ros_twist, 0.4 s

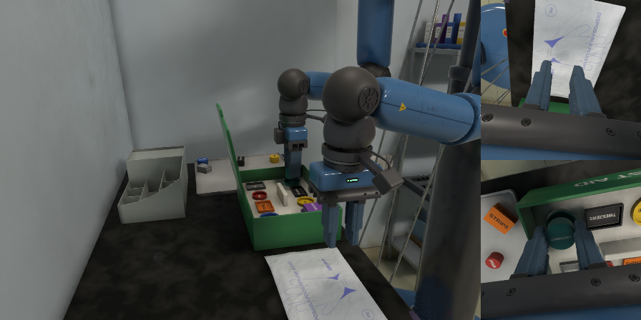R 332 -90 84, 0 0 -100, 1 100 0, 35. L 367 282 122, 0 0 -100, 100 -2 0, 26. Base. Camera 581 717 432, -13 -93 -35, -99 16 -5

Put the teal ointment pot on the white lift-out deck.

right_twist: {linear: {x: 0.002, y: 0.002, z: -0.037}, angular: {x: 0.00, y: 0.00, z: 0.00}}
right_gripper: {position: 0.033}
left_twist: {linear: {x: 0.000, y: 0.000, z: 0.000}, angular: {x: 0.00, y: 0.00, z: 0.00}}
left_gripper: {position: 0.026}
cmd_vel: {linear: {x: 0.000, y: 0.000}, angular: {z: 0.000}}
